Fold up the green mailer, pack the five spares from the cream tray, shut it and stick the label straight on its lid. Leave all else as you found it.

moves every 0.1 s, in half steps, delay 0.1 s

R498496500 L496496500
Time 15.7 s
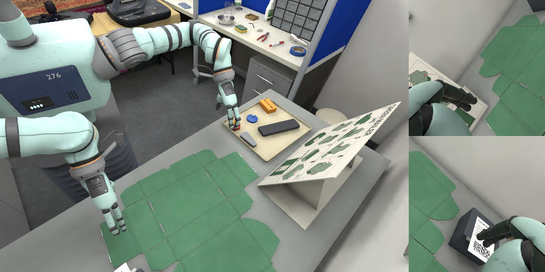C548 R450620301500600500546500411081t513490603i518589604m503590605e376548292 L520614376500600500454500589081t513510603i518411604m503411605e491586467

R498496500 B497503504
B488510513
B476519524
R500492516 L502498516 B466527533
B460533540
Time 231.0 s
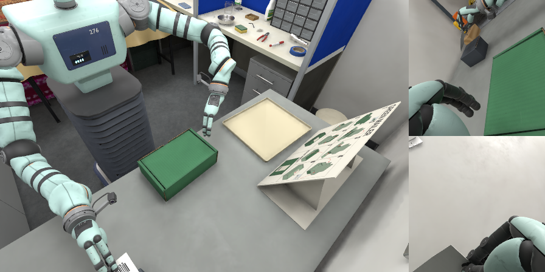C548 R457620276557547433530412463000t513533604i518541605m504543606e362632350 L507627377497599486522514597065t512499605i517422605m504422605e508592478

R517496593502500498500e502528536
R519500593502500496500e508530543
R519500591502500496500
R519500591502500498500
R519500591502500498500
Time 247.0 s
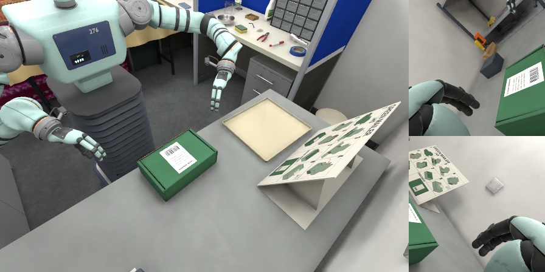C548 R426618338546587480580450467055t513506605i518573606m503573606e322626349 L513619397493594467520534592070t512502605i518420605m503419605e506592502

hold
hold
hold
hold
hold
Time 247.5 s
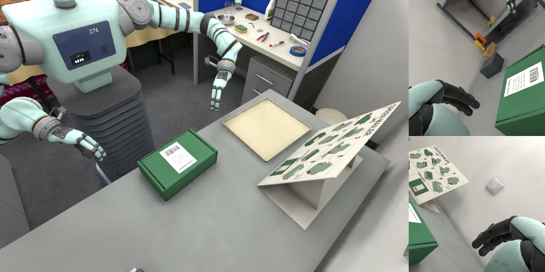C548 R426618338546587480580450467055t513506605i518573606m503573606e322626349 L513619397493594467520534592070t512502605i518420605m503419605e506592502

done
